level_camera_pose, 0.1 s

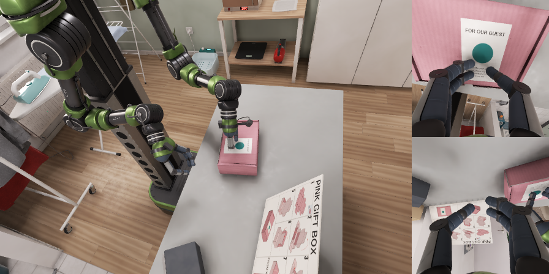R -209 722 439, 56 79 -25, 40 1 92, 20, tips 0 -19 146, 12 18 147, -12 18 146. L -42 793 579, 0 100 0, -14 0 -99, 20, tips 0 19 146, 12 -18 147, -12 -18 146. Base. Camera 1769, -15 78 61, 98 19 0
R448681360556579475540501592020t500500500i500500500m500500500 L489698395500600500486500401020t500500500i500500500m500500500 B500500500

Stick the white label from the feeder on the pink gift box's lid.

R448680358553580474538505592019 L485700396499600500485500401020t500501500
